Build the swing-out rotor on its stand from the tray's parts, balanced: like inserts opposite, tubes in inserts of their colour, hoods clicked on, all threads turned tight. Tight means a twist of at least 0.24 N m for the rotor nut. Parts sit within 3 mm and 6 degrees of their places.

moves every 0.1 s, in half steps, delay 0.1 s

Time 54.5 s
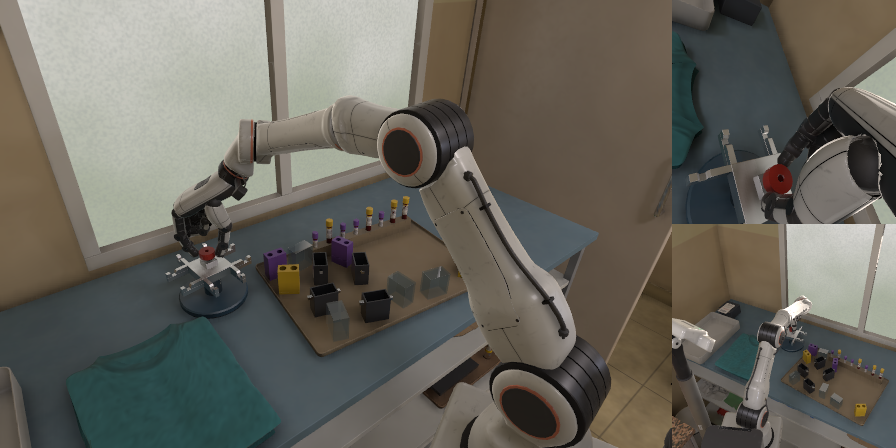C532 R431645451500600503400500501021t520537677i522597678m509563598r486558588l469558580e534554382

Rt480507500i518493500
Rt481510500i517490500
Rt491511500i509490500
Rt502511499i500490498
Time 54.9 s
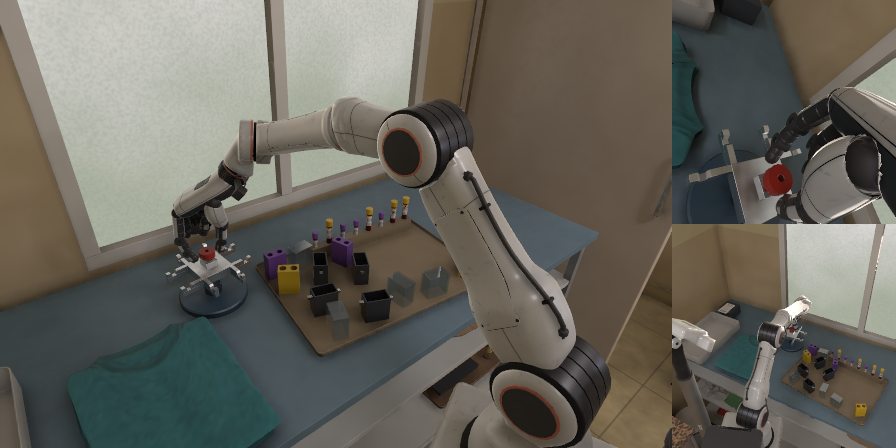C532 R431645451500600503400500501008t498545677i543587678m509563598r486558588l469558580e534554382

Rt509512499i494488497
Rt510507500i494491498
R501498498t509505500i495494499
Rt510505499i495495498
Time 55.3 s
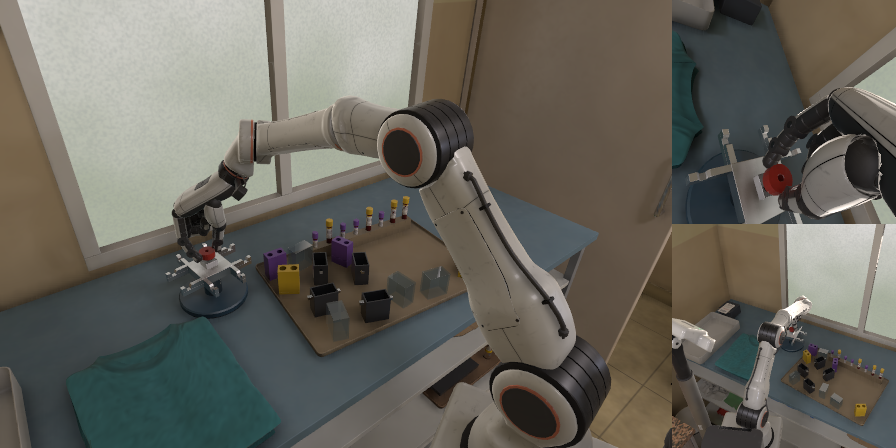C532 R431645451500600503400500502001t502550677i540582678m509563598r486558588l469558580e534554382

Rt511505499i494495498
Rt513505498i493496497
Rt514505498i491496497
Rt515507498i491495497
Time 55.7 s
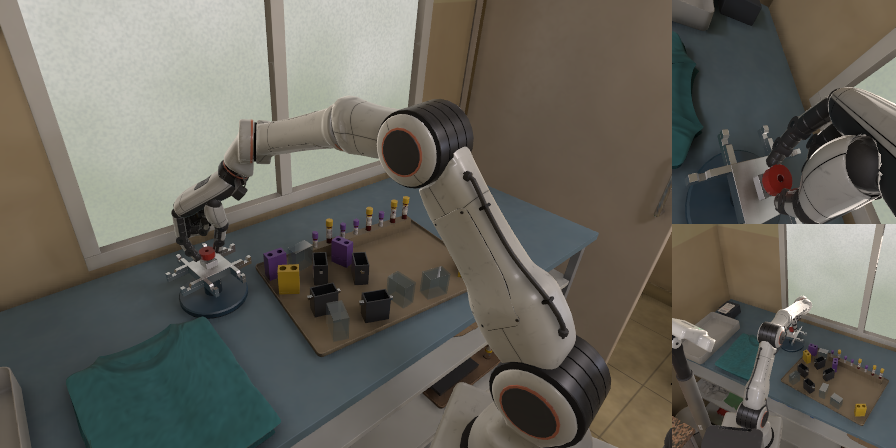C532 R431645451500600503400500501008t507545677i535587678m509563598r486558588l469558580e534554382

Rt514508497i491493497
Rt513510497i494491497
Rt507499499i495502500
Rt504497500i497504500
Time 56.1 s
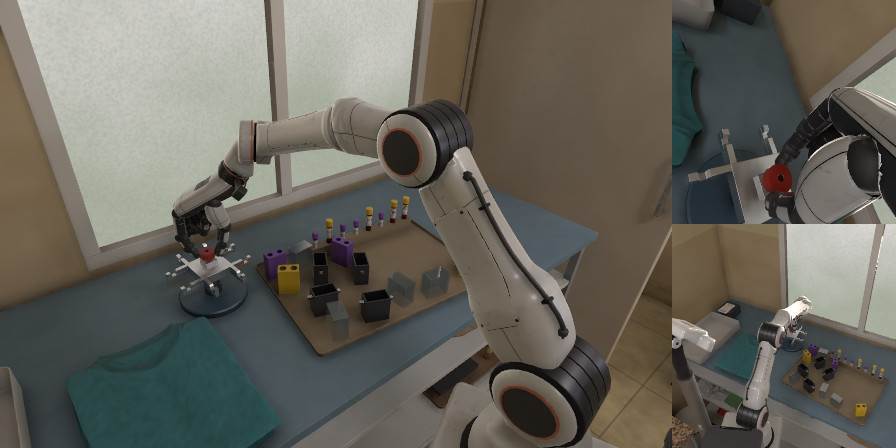C532 R431645451500600503400500501015t518541677i523591678m509563598r486558588l469558580e534554382

Rt502495500i499506500
Rt498496500i502504500
Rt490499500i510501500
Rt482505500i517495500
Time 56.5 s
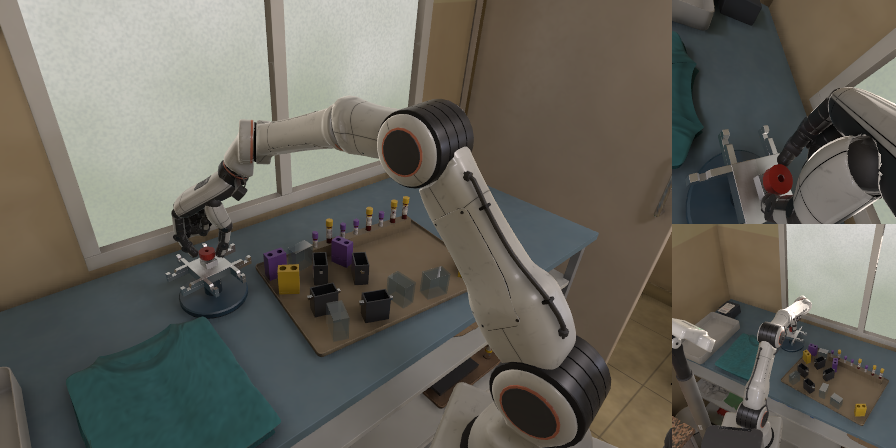C532 R431645451500600503400500501022t518536676i525596678m509563598r486558588l469558580e534554382

Rt480510500i518491500
Rt487511500i512490500
Rt498511500i503490500
Rt506512499i496489498
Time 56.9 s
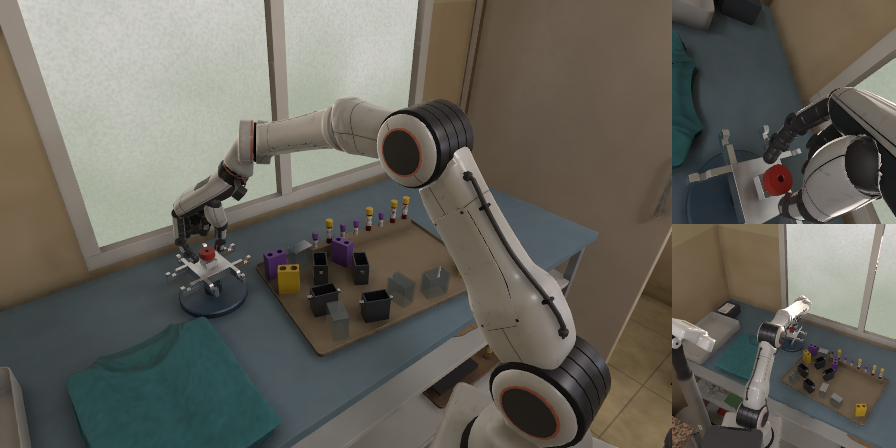C532 R431645451500600503400500501008t499546677i543587678m509563598r486558588l469558580e534554382

Rt509512499i493488497
Rt510506500i495493498
Rt510505500i495494498
Rt511505499i494495497
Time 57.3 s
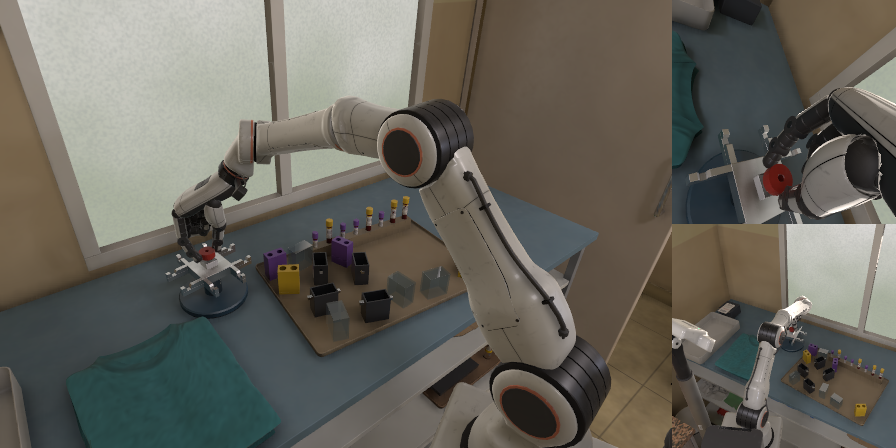C532 R431645451500600503400500502002t502550677i540583678m509563598r486558588l469558580e534554382

Rt512505498i492495497
Rt514505498i491495497
Rt516506498i491494497
Rt515508498i491493497
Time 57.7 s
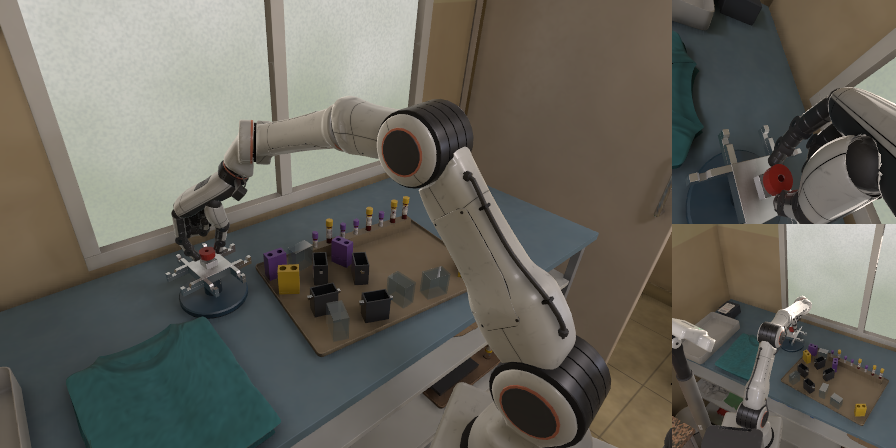C532 R431645451500600503400500501012t509543677i531589678m509563598r486558588l469558580e534554382

Rt514510497i492491497
Rt512511497
Rt505499500i497501500
Rt502496500i499504500
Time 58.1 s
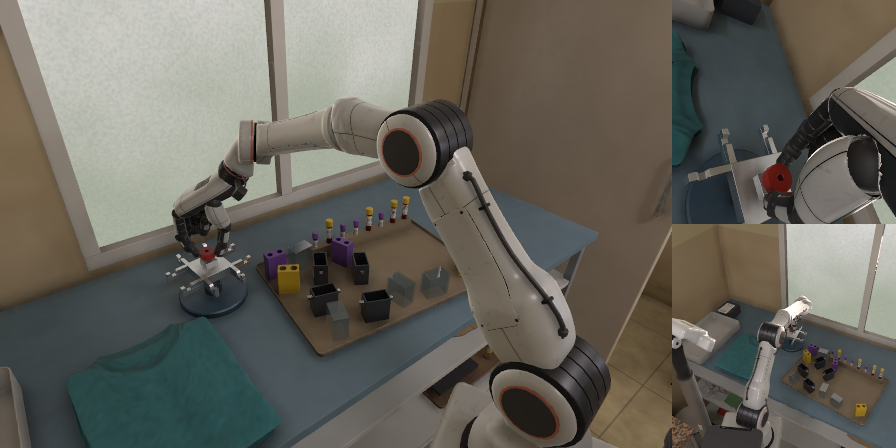C532 R431645451500600504400500501015t520541677i521592678m509563598r486558588l469558580e534554382

R502498497t500496500i501505500
Rt494498500i507503500
Rt485502500i514498500
Rt480508500i519492500
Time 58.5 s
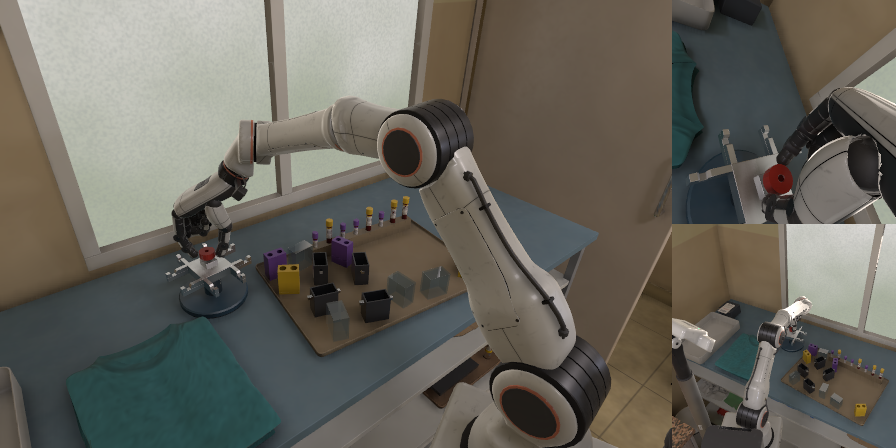C532 R431645451500600503400500501021t514537677i529596678m509563598r486558588l469558580e534554382

Rt483510500i516490500
Rt493511499i507490499
Rt503512499i498489498
Rt509512499i493488497
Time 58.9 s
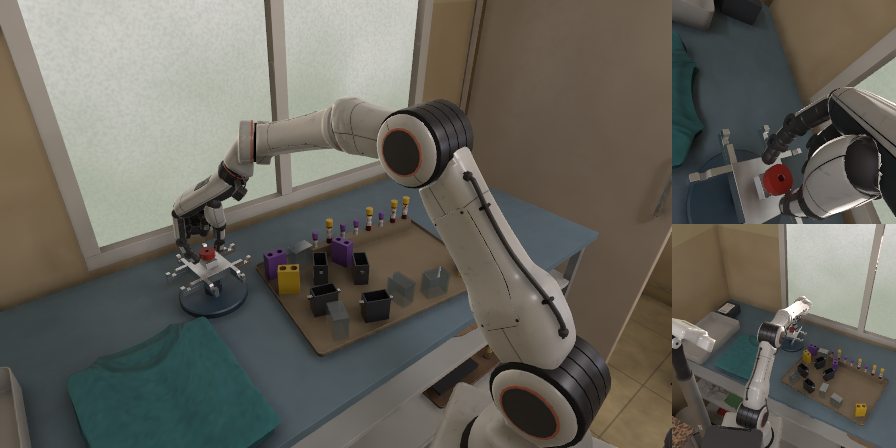C532 R431645451500600503400500501005t499548677i543585678m509563598r486558588l469558580e534554382

Rt510507500i494492498
Rt510506500
Rt511505499i495494498
Rt512505499i493495498
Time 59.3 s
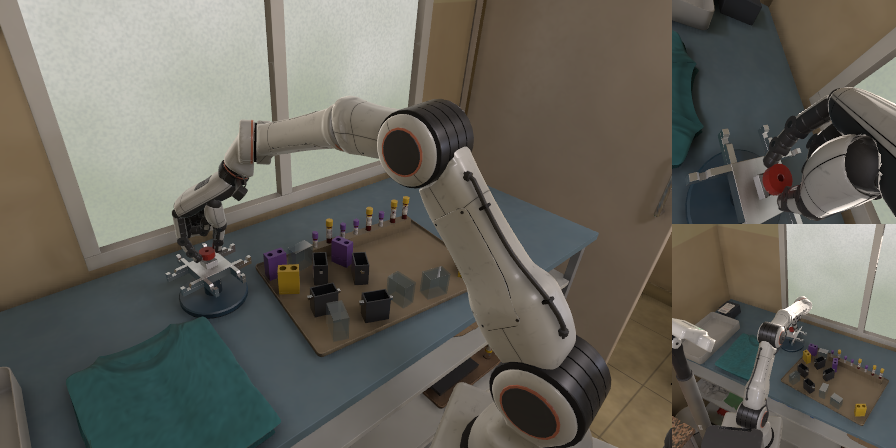C532 R431645451500600503400500501004t504548677i539584678m509563598r486558588l469558580e534554382

Rt513505498i491495497
Rt514506498i491495497
Rt514507497i491494497
Rt513509497i492492497
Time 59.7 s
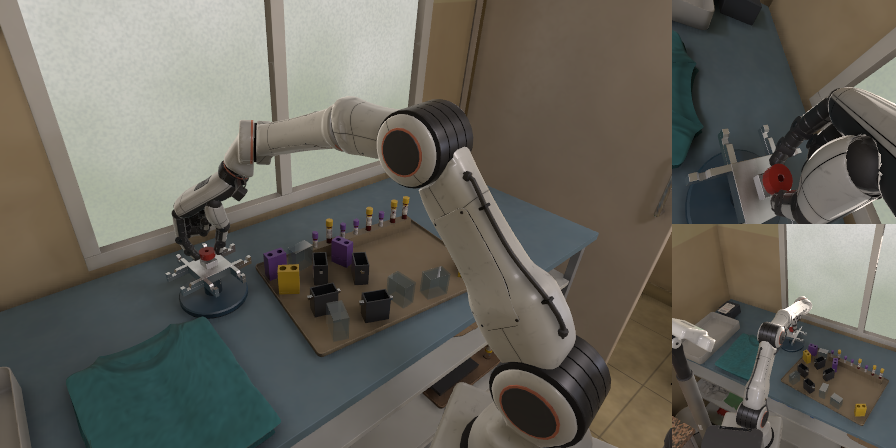C532 R431645451500600503400500501012t513543677i529590678m509563598r486558588l469558580e534554383

Rt512510497i494491497
Rt505499500i495502500
Rt503496500i498504500
Rt501495500i499506500
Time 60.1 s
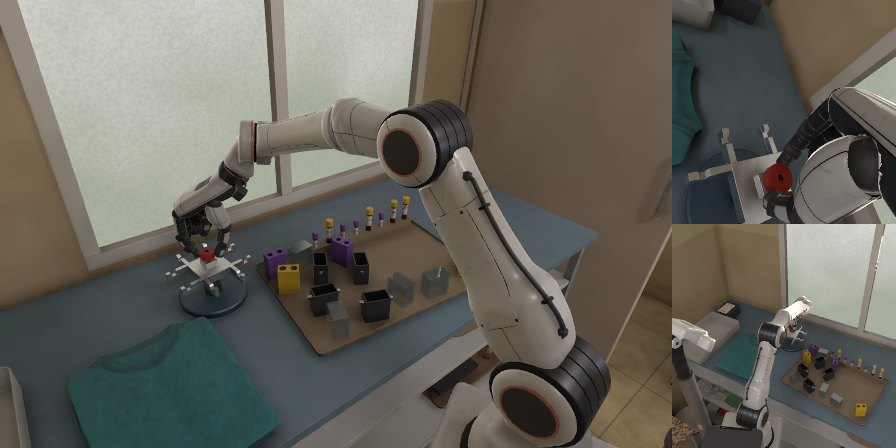C532 R431645451500600503400500501015t520541677i521592678m509563598r486558588l469558580e534554383

Rt497496500i504504500
Rt488500500i511500500
Rt481506500i518494500
Rt481510500i518490500
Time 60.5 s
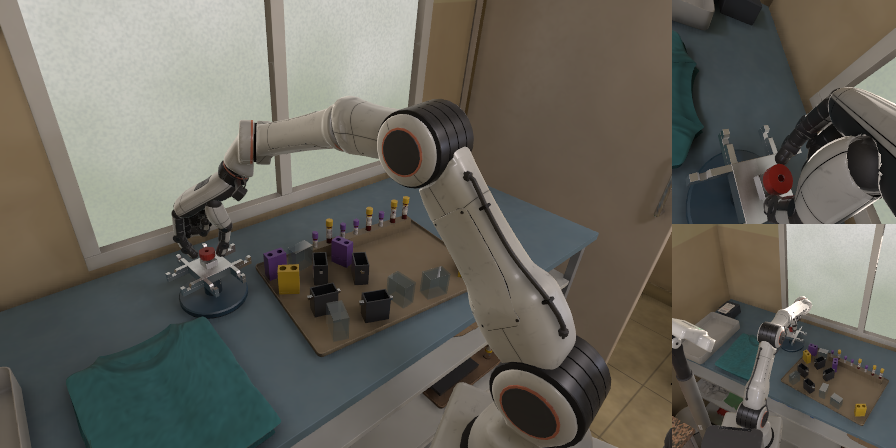C532 R431645451500600503400500501021t513537677i529596678m509563598r486558588l469558580e534554382

Rt489511500i511490500
Rt499511499i501490499
Rt508512499i495489498
Rt509511499i493489497
